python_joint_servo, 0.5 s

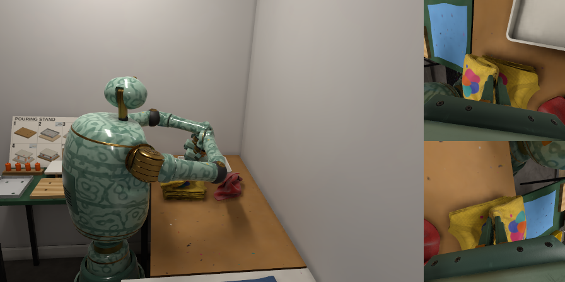R joints 81 6 -73 80 -127 120 149, 425 48 143, -37 19 -91, -81 42 42, 6. L joints 96 23 -95 74 151 -134 -17, 493 166 141, -39 18 -90, 79 -45 -43, 7. Torso joints 300. Base. Camera -396 -1235 878, 56 75 -34, 81 -58 7
right.servo_j([1.405, 0.108, -1.273, 1.396, -2.224, 2.103, 2.604])
right.gripper.move(0.006)
left.servo_j([1.682, 0.398, -1.664, 1.298, 2.636, -2.340, -0.293])
left.gripper.move(0.007)
torso.move(0.300)
base.move(0.000, 0.000, 0.000)

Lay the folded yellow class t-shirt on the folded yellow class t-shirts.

right.servo_j([1.399, 0.111, -1.300, 1.284, -2.218, 2.069, 2.505])
left.servo_j([1.619, 0.293, -1.637, 1.099, 2.564, -2.344, -0.382])
left.gripper.move(0.006)
